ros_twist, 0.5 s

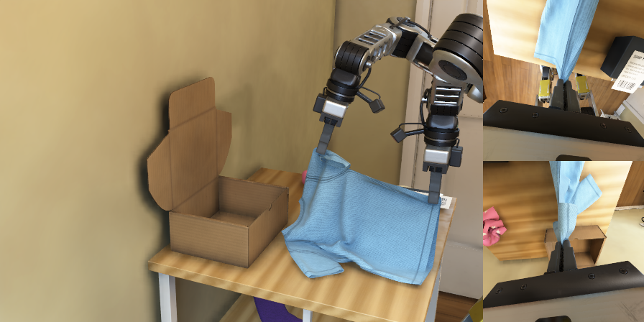R 480 -105 241, 26 -5 -97, 17 98 0, 3. L 246 -24 164, -1 0 -100, -33 -94 0, 3. Base. Camera 557 1135 652, 8 -94 -34, -100 -8 0

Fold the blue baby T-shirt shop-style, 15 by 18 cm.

right_twist: {linear: {x: -0.026, y: -0.082, z: -0.041}, angular: {x: 0.00, y: 0.00, z: 0.00}}
right_gripper: {position: 0.001}
left_twist: {linear: {x: -0.019, y: -0.051, z: -0.036}, angular: {x: 0.00, y: 0.00, z: 0.00}}
left_gripper: {position: 0.001}
cmd_vel: {linear: {x: 0.000, y: 0.000}, angular: {z: 0.000}}
